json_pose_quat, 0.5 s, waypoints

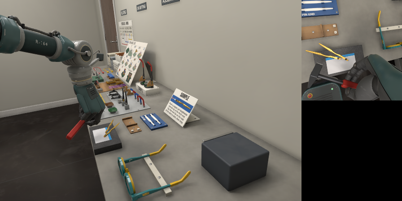R 420 -238 102, -39 48 -79, 56 -56 -61, 11, tips 11 31 124, 24 56 124, 7 59 125, -10 43 56, -22 42 51. Base. Camera 405 -908 382, 33 88 -35, 92 -37 -7
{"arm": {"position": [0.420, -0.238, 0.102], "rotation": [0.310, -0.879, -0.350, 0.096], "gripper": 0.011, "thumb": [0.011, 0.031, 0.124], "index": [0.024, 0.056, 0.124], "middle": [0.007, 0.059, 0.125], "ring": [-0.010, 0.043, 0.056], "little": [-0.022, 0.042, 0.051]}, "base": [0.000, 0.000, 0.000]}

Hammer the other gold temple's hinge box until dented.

{"arm": {"position": [0.429, -0.242, 0.091], "rotation": [0.152, -0.840, -0.519, 0.042], "gripper": 0.000, "thumb": [0.016, 0.054, 0.116], "index": [0.021, 0.046, 0.121], "middle": [0.006, 0.048, 0.120], "ring": [-0.011, 0.042, 0.056]}, "base": [0.000, 0.000, -0.001]}
